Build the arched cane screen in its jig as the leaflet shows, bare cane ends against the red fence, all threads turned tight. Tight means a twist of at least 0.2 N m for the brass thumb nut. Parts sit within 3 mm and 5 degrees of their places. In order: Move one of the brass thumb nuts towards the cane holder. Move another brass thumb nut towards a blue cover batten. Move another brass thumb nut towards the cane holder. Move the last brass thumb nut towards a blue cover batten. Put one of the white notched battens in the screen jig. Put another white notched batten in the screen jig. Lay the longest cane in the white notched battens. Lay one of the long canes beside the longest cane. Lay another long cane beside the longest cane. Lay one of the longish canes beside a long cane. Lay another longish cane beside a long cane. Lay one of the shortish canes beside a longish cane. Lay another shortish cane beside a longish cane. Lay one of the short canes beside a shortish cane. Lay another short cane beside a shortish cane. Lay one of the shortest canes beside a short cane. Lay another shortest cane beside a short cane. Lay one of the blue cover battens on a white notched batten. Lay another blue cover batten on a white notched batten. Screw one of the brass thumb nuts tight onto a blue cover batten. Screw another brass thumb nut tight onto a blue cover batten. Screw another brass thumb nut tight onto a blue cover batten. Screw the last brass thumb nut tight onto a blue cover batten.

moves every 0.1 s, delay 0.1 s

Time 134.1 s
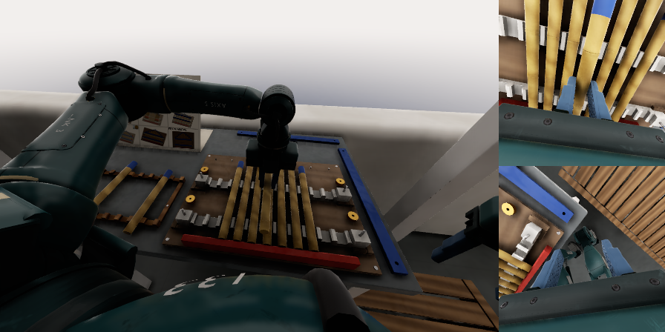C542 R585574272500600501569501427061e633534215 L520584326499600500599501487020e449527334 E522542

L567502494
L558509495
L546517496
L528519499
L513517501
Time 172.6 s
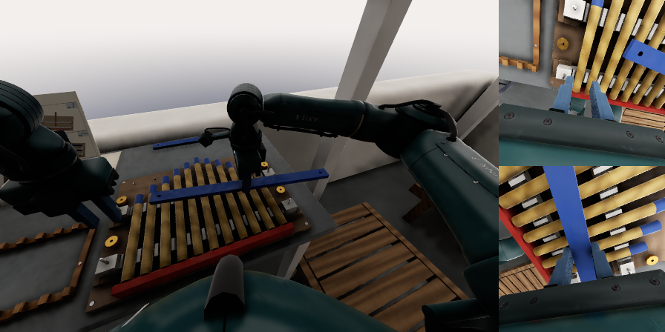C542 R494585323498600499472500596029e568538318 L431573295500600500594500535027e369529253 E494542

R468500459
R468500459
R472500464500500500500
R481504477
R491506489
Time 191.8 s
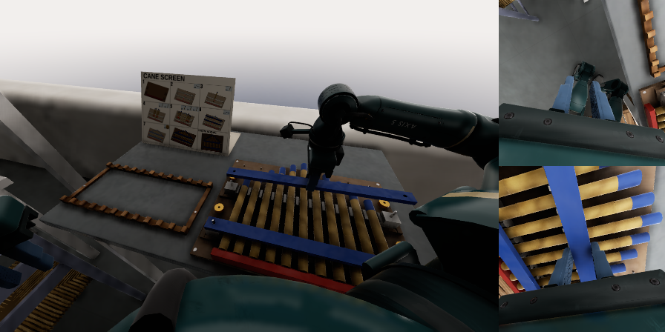C542 R540585325502600501524499597029e611540306 L416573273500600500580500559027e368529216 E478542

R497505495
R499502499499500500500
hold
hold
hold
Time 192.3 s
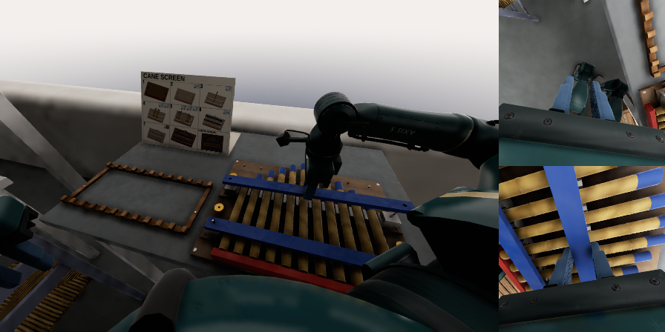C542 R539587323502600500524500597029e611540306 L416573273500600500580500559027e368529216 E478542

R500500503e500496502
R499500505
R499500505
R500502503
R500503502
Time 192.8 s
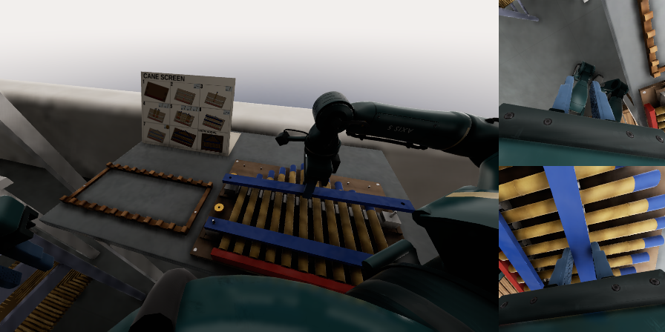C542 R539588325502600499524500597029e611539307 L416573273500600500580500559027e368529216 E478542

R500504502
R500504500
R500505498
R499505497
R499504497
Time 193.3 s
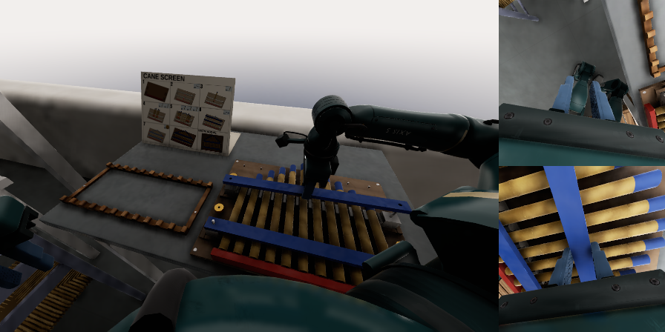C542 R539590325502600500524500597029e611540307 L416573273500600500580500559027e368529216 E478542

R500504499
R500504501
R500502502
R500502501
R500502500
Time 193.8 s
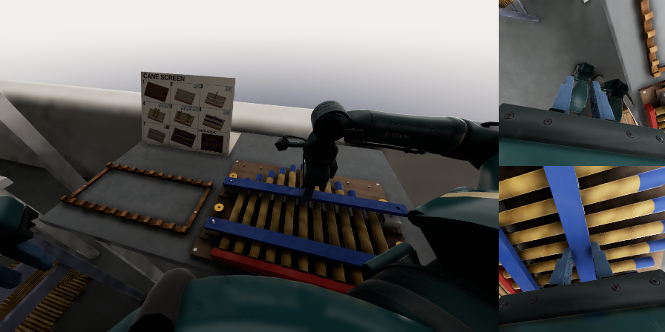C542 R539592325501600500524500597029e611540307 L416573273500600500580500559027e368529216 E478542

R500503499
R500504498
R500505497
R500507498
R500508499499500501500
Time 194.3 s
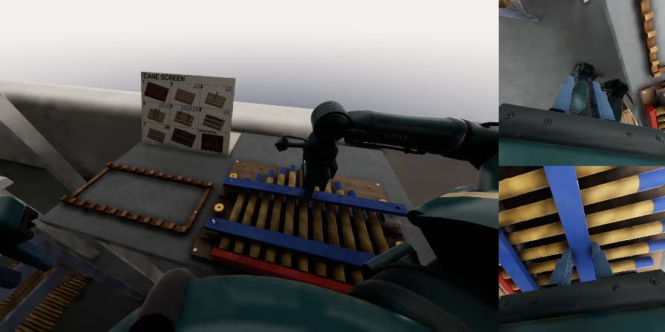C542 R539592325502600501524499597029e611541307 L416573273500600500580500559027e368529216 E478542

R500500500500500500500
hold
hold
hold
hold
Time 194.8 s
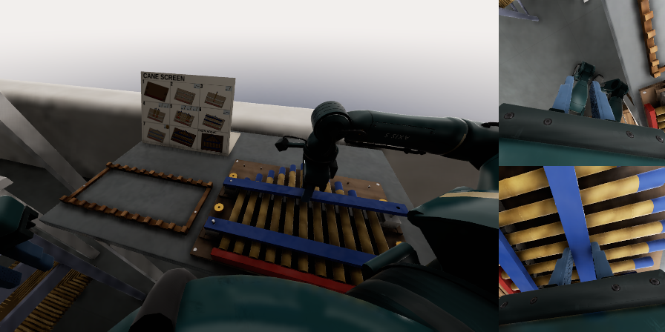C542 R539592325502600501524499597029e611541306 L416573273500600500580500559027e368529216 E478542

hold
R500496500
R500494501
R500493500
R500493500
R500492500
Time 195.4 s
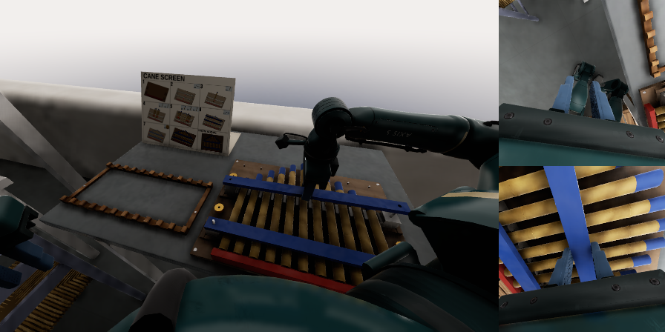C542 R539589325502600501524499597029e611540307 L416573273500600500580500559027e368529216 E478542

R500492500
R499495498
R499498496500501501500
R499499497
hold
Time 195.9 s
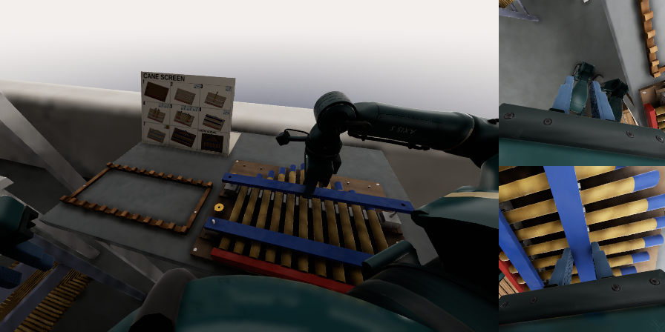C542 R538587324501600501525499597029e611539306 L416573273500600500580500559027e368529216 E478542

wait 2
R500501500
R501502500
R501503501
R501504501
R501504502
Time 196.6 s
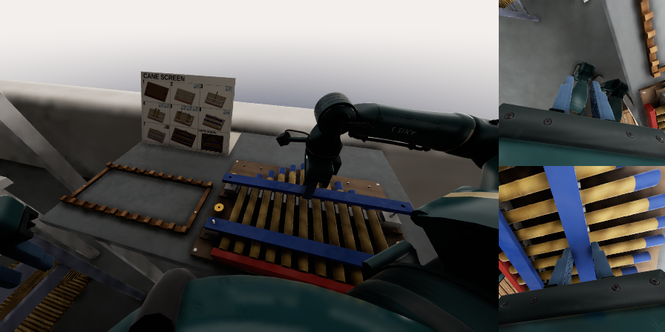C542 R539588324501600501525499597029e611540306 L416573273500600500580500559027e368529216 E478542

R501503502
R500503501
R500504499
R499505498
R500505499
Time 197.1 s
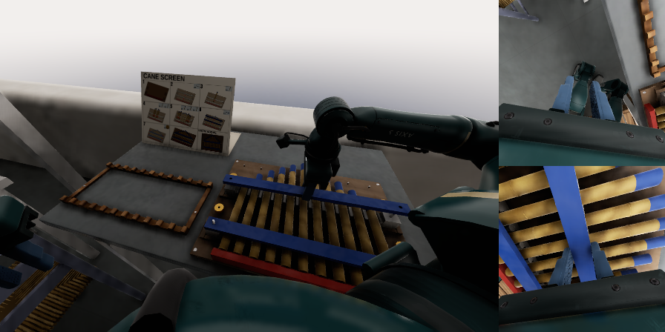C542 R539590324501600501525499597029e611540306 L416573273500600500580500559027e368529216 E478542

R500504501
R501502502
R501501502
R500502500
R500502499
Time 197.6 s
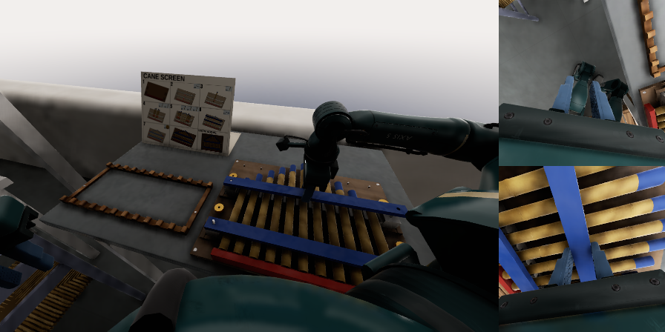C542 R539592325501600501525499597029e612541306 L416573273500600500580500559027e368529216 E478542

R500502498
R500502498
R500503499500500501500
R499504501
R499504502500500501500
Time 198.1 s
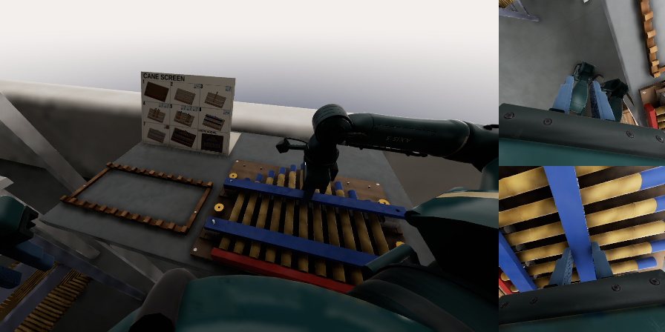C542 R539593324500600501525499597029e612541305 L416573273500600500580500559027e368529216 E478542

R500503502
R500502500501500501500
R499501499501500501500
R499501498
R500502498
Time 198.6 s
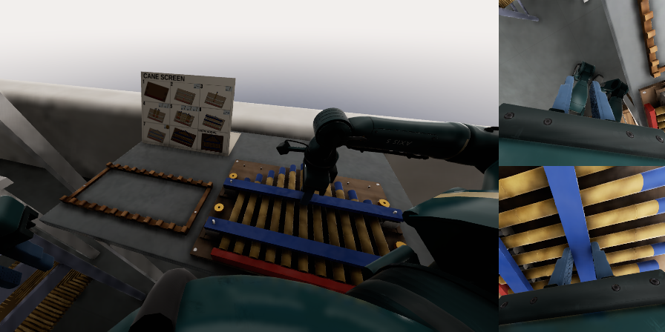C542 R539595325499600502525499597029e612541305 L416573273500600500580500559027e368529216 E478542

R500503499
R501504500
hold
hold
hold
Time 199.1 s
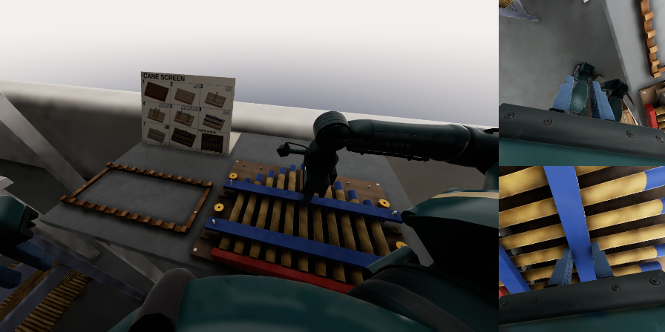C542 R539596324499600502525499597029e613542304 L416573273500600500580500559027e368529216 E478542

R500500500500500500513
hold
hold
hold
R500499500
R500495500
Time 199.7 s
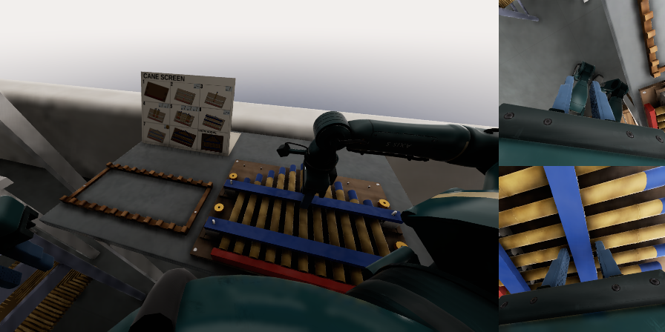C542 R539596325499600502525499597042e613542304 L416573273500600500580500559027e368529216 E478542

R500490500
R500481500499500500500
R500474500
R500470500499500499500
R501472499
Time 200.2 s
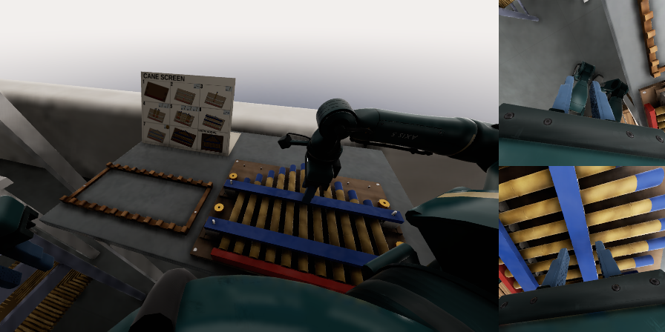C542 R539587324499600501525499597042e612540305 L416573273500600500580500559027e368529216 E478542

R500479500
R500488500
R500495500
hold
hold
